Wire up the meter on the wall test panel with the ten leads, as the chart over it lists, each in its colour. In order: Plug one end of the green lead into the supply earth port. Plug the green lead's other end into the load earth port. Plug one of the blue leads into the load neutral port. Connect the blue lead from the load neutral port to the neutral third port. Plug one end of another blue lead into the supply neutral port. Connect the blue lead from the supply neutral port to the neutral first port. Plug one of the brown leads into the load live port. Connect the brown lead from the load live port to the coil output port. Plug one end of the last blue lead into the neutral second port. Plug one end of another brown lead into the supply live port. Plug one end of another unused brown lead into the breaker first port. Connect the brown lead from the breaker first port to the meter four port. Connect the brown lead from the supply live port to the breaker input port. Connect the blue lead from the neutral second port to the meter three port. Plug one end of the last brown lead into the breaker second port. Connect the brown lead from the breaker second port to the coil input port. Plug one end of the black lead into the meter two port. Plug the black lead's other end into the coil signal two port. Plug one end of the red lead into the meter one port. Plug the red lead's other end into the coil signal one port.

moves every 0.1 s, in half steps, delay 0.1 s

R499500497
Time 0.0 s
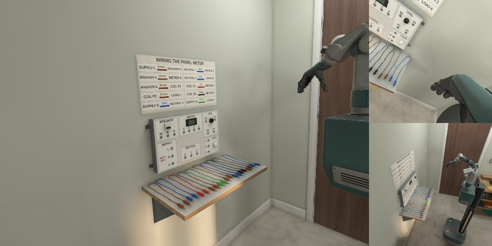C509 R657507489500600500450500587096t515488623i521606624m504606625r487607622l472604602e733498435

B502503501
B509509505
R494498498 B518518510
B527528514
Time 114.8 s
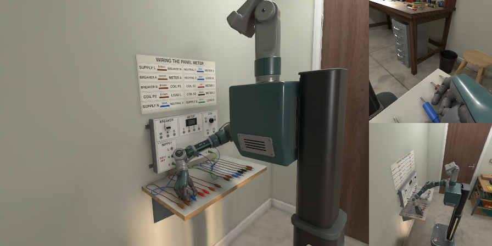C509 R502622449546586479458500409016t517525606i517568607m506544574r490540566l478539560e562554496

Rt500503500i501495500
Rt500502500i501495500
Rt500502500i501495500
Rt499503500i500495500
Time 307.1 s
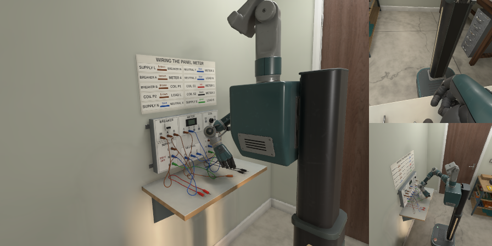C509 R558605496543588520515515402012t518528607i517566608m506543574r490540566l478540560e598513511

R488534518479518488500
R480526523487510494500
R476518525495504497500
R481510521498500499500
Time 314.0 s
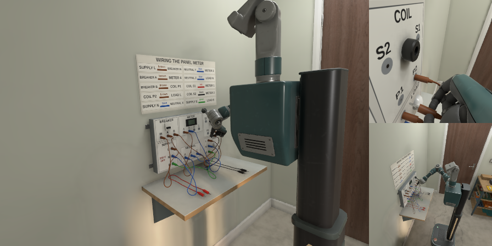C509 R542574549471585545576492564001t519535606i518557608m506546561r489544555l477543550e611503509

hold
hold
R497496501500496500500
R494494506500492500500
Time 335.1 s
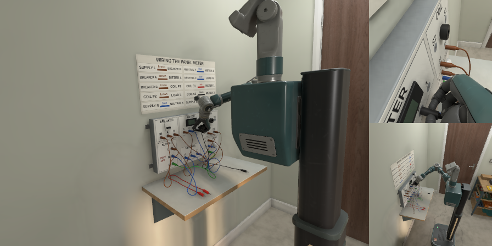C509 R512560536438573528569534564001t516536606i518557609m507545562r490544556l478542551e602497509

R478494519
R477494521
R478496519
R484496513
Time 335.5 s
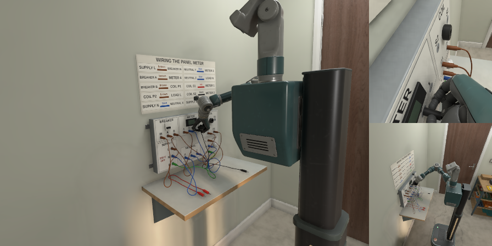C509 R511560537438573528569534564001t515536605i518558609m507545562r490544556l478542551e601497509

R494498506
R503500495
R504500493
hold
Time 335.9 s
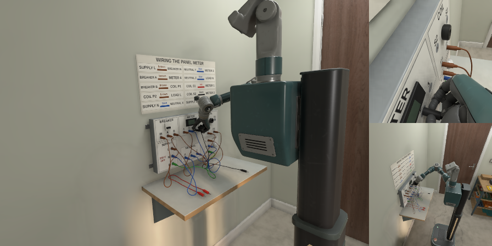C509 R511560536437573528568534564001t516536606i518557609m507545562r490544556l478542551e602497509

R501498496
hold
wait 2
R503498495
R505498496t503522486i505478483
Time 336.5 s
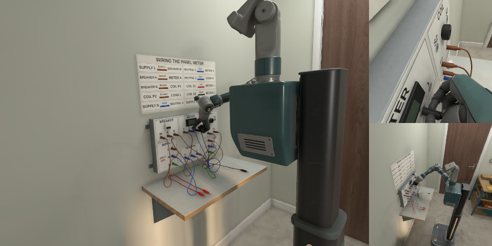C509 R511560536437573528568534565001t517536606i518557609m507545562r490544556l478542551e603497509

Rt502518489i504481487
Rt503520487i505479484
Rt503522485i505477482
Rt504523484i506477481
Rt502513493i503487492
R502498497t501500500i500499500
Rt500499500i500501500
R502500497t500498500i500502500
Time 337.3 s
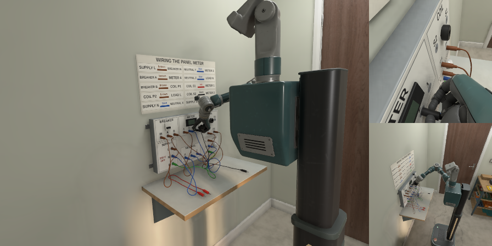C509 R511560536437573528568534565002t516534606i518557610m507545562r490544556l478542551e603497509

R506496494t500500499i500500499
R512488493t500500499i500500499
R517482489498504499500t500494499i500508499m500499502r500499502l500499501
R520480484497512498500t500491501i499508499m500498507r500498503l500499502
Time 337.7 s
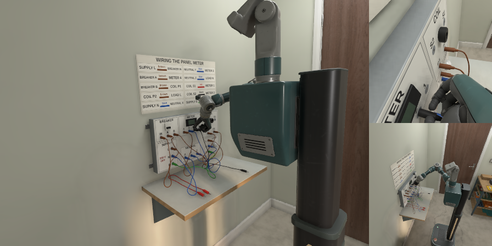C509 R513558536437573528569534564004t517533606i518559609m507545563r490544556l478542551e605497509

R523482477495522497500t500493501m500498507r500498507l501498505
R527490470492532497500t501500500m500499507r500499504l501499503
R530498465491540496500m500500505l501499505e486488500
R536502464486546496500r500500502l501499504e481488500
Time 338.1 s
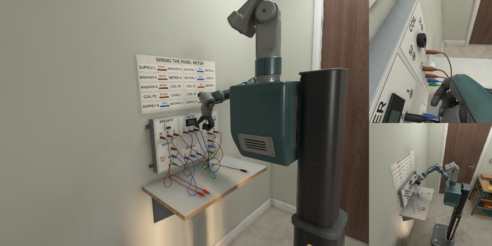C509 R519556531445575536580536548013t517526607i517566608m507543571r490541562l478540555e604495508

R539504466485548497500m500501502
R543508468487550498500t500501500r500500502
R546514470487552498500r500500502l500500501
R546516473487552501500
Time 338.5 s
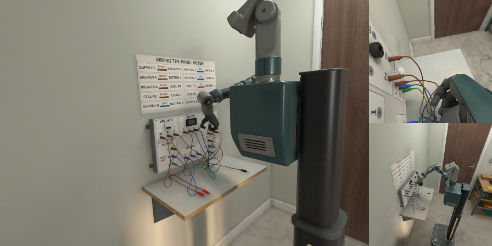C509 R529557525461580546592538513012t518528606i517566608m507544574r490541564l479539559e601494508

R547516476488550504500r500499501
R550520478488550504500r500499501
R551522481491552503500
R550526483492552504500e526514498
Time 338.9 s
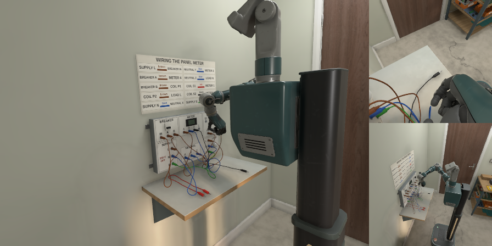C509 R540562521478583551588540474012t517528606i517566608m507544574r490540566l479539560e604497509

R550528485493550503500
R549530487493550503500
R550534490493552503500
R548534493496552502500
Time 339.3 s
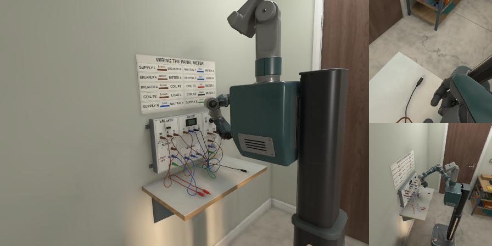C509 R552568518495585552570540441012t517528606i517566608m507544574r490540566l479539560e611500508

R548538493497552501500
R547540495496552499500
R544542495494552498500
R542544499495552497500
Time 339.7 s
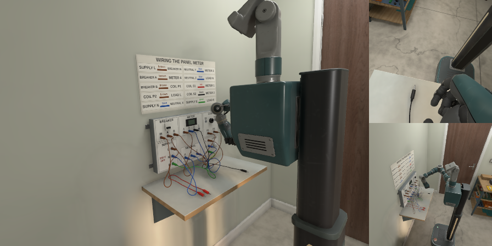C509 R563577517515587547541538417012t517528606i517566608m507544574r490540566l479539560e619506507

R538546501493550496500e518516495
R535548501491550496500
R532550502489550495500
R529552503487550494500
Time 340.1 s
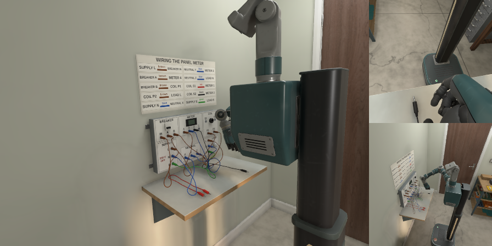C509 R572588517534588533508532406012t517528606i517566608m507544574r490540566l479539560e623510506

R523552505486548496500
R520552506483546496500
R517552507481546497500
R513550506479544498500
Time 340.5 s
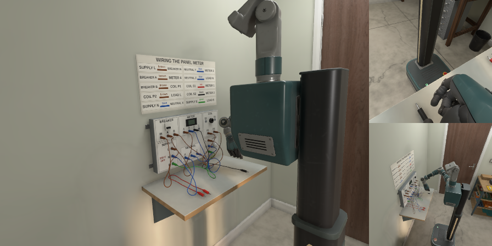C509 R578600518545589508474521406012t517528606i517566608m507544574r490540566l479539560e624515506

R510546507479538498500
R507540504478534500500
R506534502480528501500
R504526501483522501500
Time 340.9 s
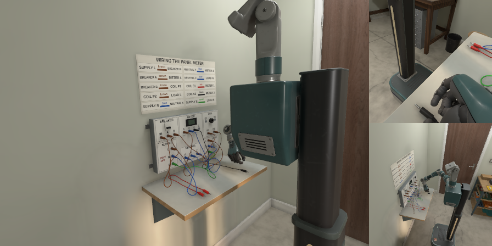C509 R580609518544587480448507415012t517528606i517566608m507544574r490540566l479539560e621522506

R503516499489514502500
hold
R499500497
R499498497500500500500
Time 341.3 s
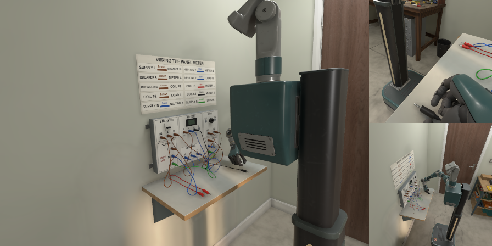C509 R580613518541586470441500419012t517528606i517566608m507544574r490540566l479539560e618526507

hold
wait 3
R498498499
hold
R498500496
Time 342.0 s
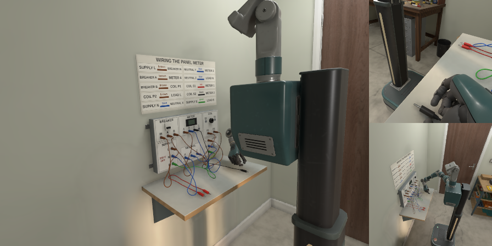C509 R580613519541586470441500419012t517528606i517566608m507544574r490540566l479539560e618526507

hold
R499498497
R499500497
R497508491
R495516482
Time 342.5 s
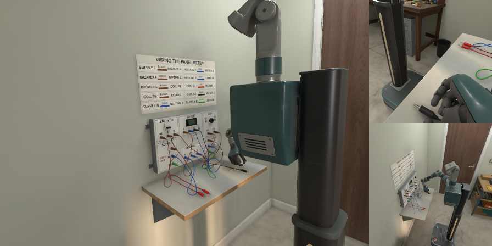C509 R580613518541586470441500419012t517528606i517566608m507544574r490540566l479539560e618526507

R494520480
R495524482
R496524488
R497520493
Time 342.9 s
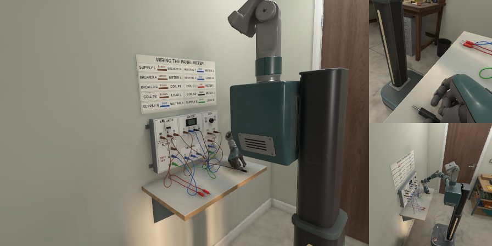C509 R579617515541586470441500419012t517528606i517566608m507544574r490540566l479539560e617528507

R498518496
R499514497t500502500i500497499
R501506498t500505500i501494499
R502502497i501495500
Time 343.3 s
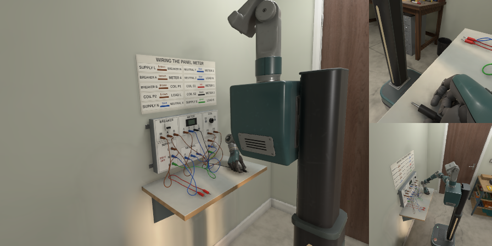C509 R579622515541586470441500419011t518529606i517566608m507544574r490540566l479539560e615531507

R501502496i501495500
Ri500495500
Rt499501500i500495500
Rt499499500i499500500
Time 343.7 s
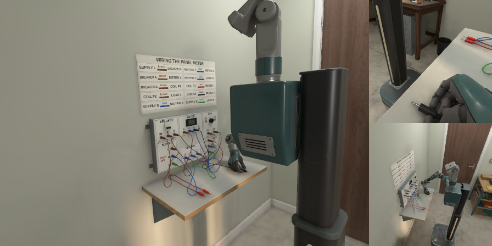C509 R579622515541586470441500419004t518533606i518559608m507544574r490540566l479539560e615531507

Rt500503498i501496498m500500499r500500499l500500499
R502492497t501512494i502490493m500500497r500500497l500500497
R501482496t502519489i504483488l501500497e504484501
R501470496503500499500t502519489i504483488m500500497r500500497
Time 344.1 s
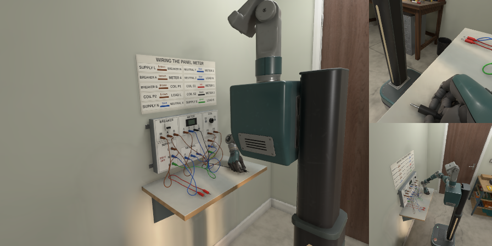C509 R579621515541586470441500419001t518534605i519557607m507544573r490540565l478539558e616530507

R501464496506496499500t502516492i503484491m500500497r500500497l501501498
R499460494511488498500t501511495i502488494m500500497l501501498
R497456493519482496500t501509496i502490495m500500497r500500497l500500498
R496450492527474496500m500500497l500500498
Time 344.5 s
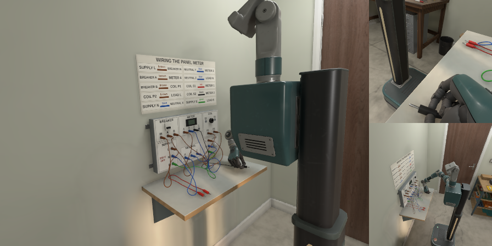C509 R579615514543587476444504417000t518535605i521557608m507544569r490540561l479540555e619525507

R494448491530468498500m500500497r500501497l500500498
R493444493532464499500t503511495i500489494m500500497l500501498
R491442496531460501500t503510495i501490494m500500497r500501498l500501498
R489442498528458504500i502489494m500501498r499501498
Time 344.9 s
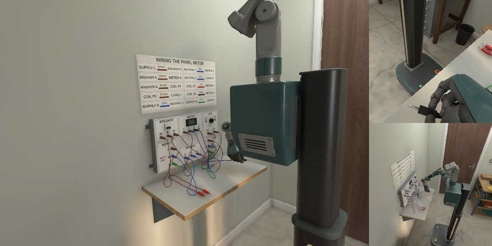C509 R578604515546589505464524410000t517535606i519557608m507544565r490541558l479540553e625517505

R489442498527458506500i501490494l500501499
R488440500525456509500t502510495r500502499
R487440501522454510500
R485442505519454510500e517480489
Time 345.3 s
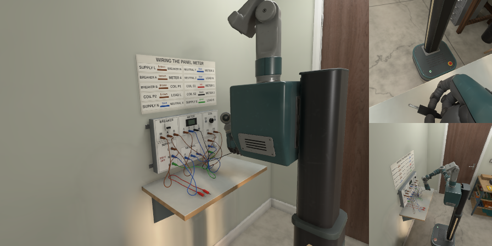C509 R575591516534586537492542409001t518535606i518556607m507545563r490542556l478542551e630512503

R484444506517454511500
R483444508512452510500
R482446510509452511500
R478448512508450510500
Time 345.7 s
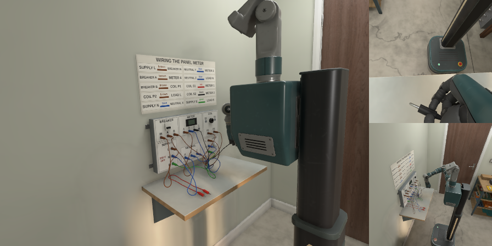C509 R571578519510583555520553417001t518535606i519556607m507545563r490543556l478542551e634508500

R476450515506450509500
R475450517507450507500
R472454517507448504500
R471458519508448503500
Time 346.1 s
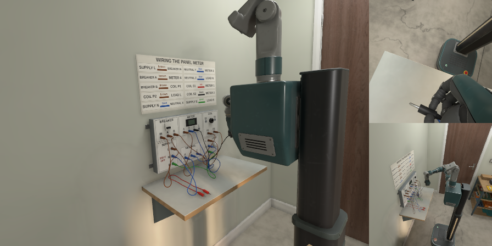C509 R564567523483580558545559432001t518535606i519556607m507545563r490543556l478542551e637507498

R472460520509450504500
R471464522509450504500e505490496
R470466523512450503500e505490496
R469470525516450505500e508500496
